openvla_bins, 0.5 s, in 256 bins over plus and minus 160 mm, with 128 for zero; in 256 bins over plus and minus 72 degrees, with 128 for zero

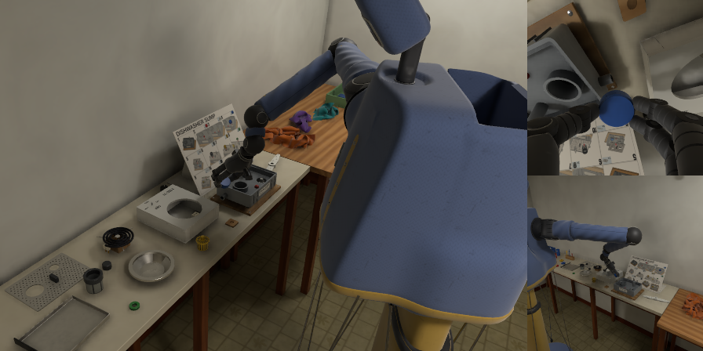R -152 16 1840, -45 49 75, -79 17 -59, 42, tips 0 -32 176, 15 33 178, -15 32 178. Base. Camera 1108, 8 -86 -51

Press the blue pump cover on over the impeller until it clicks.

201 90 198 108 149 119 46 128 128 128 128 128 128 128 128 128 128 128 128
